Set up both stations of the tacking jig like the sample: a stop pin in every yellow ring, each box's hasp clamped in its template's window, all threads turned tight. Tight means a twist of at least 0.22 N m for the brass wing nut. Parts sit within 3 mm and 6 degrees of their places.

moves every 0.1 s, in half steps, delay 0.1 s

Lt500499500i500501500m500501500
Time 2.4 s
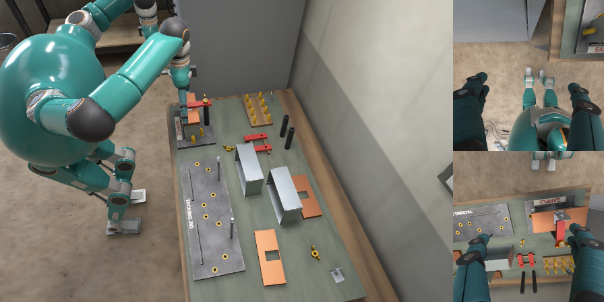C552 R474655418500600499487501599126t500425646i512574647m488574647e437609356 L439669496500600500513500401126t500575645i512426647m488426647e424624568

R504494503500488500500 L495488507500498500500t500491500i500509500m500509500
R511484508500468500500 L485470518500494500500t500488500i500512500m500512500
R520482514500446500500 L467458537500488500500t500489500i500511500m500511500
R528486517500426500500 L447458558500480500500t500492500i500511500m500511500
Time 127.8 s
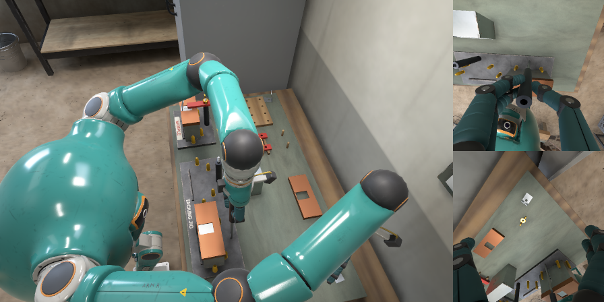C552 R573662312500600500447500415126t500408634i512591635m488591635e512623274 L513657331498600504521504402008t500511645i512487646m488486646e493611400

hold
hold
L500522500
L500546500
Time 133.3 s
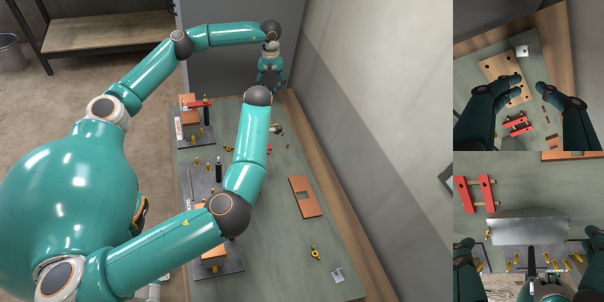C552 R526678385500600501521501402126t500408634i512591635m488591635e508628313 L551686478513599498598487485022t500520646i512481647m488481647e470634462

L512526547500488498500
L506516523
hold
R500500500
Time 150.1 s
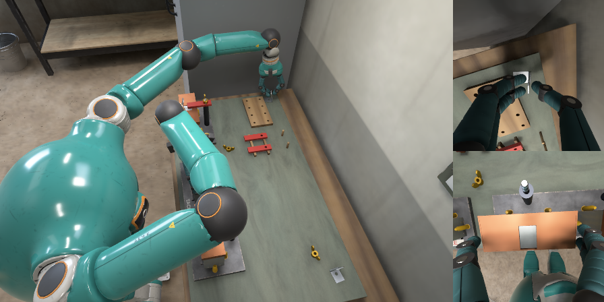C552 R485679376519598505520501402126t500414638i512584640m488584640e505614306 L553697484514599498598486488006t500513646i512489647m488489647e474640461

R525444482502498502500t500510507i500490507m500491507 Lt500495500i500505500m500505500
R551446464501498504500t500511507i500489507m500490507 Lt500498499i500503499m500503499
R576462450501498506500t500511505i500489505m500488506 L500500498t500492495i500507496m500506496
R591476441503496507500t500510503i500487503m500486503 Lt500486492i500511494m500511494
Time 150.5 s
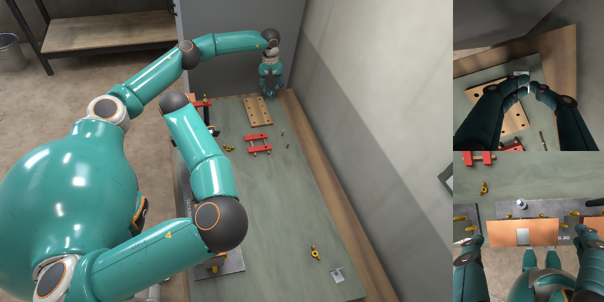C552 R490668372518598506521502402126t500420643i512579644m488580644e505611299 L552697484514599498598486488000t500509646i512493648m488493648e474640461

R594490435503494505500m500488501 Lt500484492i500511494m500512494
R597498433501496504500i500487500m500488500 Lt500485493
R596506435501496506500t500503500i500489500m500488500e509526426 Li500511495
R596510435503496507500t500509500i500489500m500488500 L500496500t500486493
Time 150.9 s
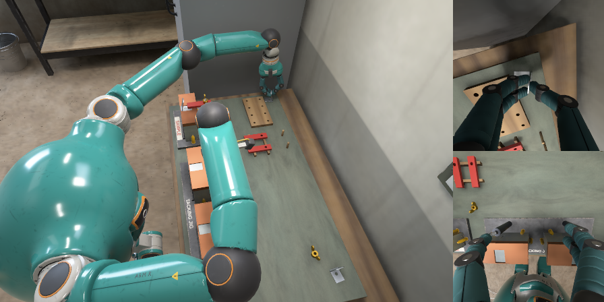C552 R510665358513599508524505403117t500430646i512564647m488564647e510616281 L552697484514599498598486488000t500508645i512494646m488494646e473640461

R594514435503496505500t500510500i500489500m500488500 L500480500
R594516435501496504500t500510500i500489500m500488500 L498462498500502500500
R596518435501496504500t500508500i500489500m500488500 L491460484500512500500
R594522435501496504500t500508499i500489500m500488500 L477464468500526500500
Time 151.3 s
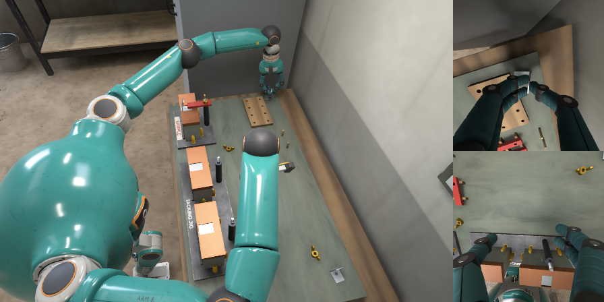C552 R534668343507599510527508404089t500442646i512548647m488547647e511624265 L552692483514599498598486486000t500508645i512494646m488494646e472637461

R594524435501496504500t500509499i500488500m500488500 L461462445500544500500
R594526437501496504500t500510500i500488500m500488500 L448460424500558500500
R592528437501496504500t500510500i500488500m500488500 L442460413500566500500
R592532437501496504500t500510500i500488500m500488500 L439464408500570500500
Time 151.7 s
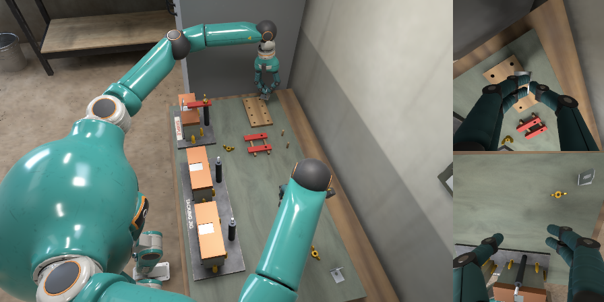C552 R551673330503599511530510405067t500451645i512536647m488534647e511629262 L545685472512599494590486459000t500508645i512494646m488494646e463633467

R592534439501496504500t500510500i500487500m500488500 L439468406500572500500
R589538440501496504500t500512500i500489500m500495500 L439470406500572500500
R583538443t500512500i500494500m500495500 L440470411498568502500
R576538450500498502500t500512500i500496500m500496500 L443474415498564502500e486484502
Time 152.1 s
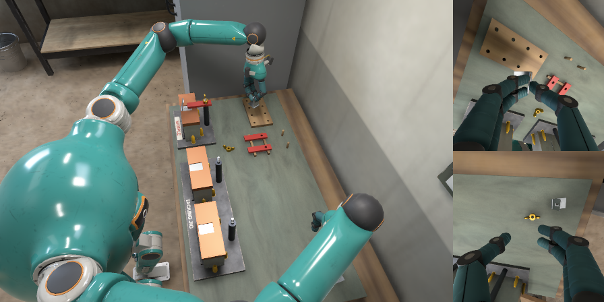C552 R573681315497599513532513406038t500466646i512520647m488522647e514636268 L531677450508599489552487416000t500508645i512494646m488494646e452629471

R557540461500498502500t500512500m500497500 L444476413500566502500e492484499
R537538476500498502500t500503499i500496499m500497499 L443474409500570502500e498490498
R523524486t500501500i500499500m500499500 L439474406500572500500e505490495
Rt500503499i500499499m500498499 L439478406500572502500e510486491
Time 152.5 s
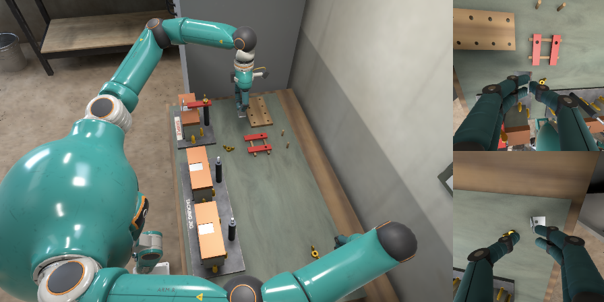C552 R584689308494599514533515407024t500477645i512517647m488518646e516641280 L518671430500599487505487401000t500508645i512494646m488494646e451627471

Rt500510498i500495498m500494498 L437478404500572502500e520488487
Rt500515495i500490496m500490496 L437478404500572502500e529490483
Rt500501501i500502501m500502501 L439482406500572502500e536488478
L439484406500572502500e541486475
